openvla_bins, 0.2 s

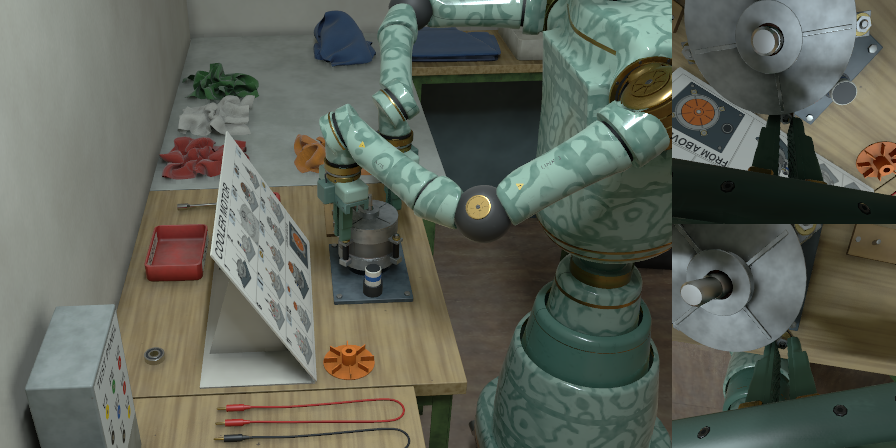R 114 -43 1621, 2 85 52, -45 -46 77, 9. L 12 14 1530, -1 85 53, 45 48 -75, 9. Base. Camera 946, -1 -85 -53

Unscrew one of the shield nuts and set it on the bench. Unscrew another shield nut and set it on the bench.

127 128 129 127 55 84 17 129 129 127 129 56 83 17 128 128 128
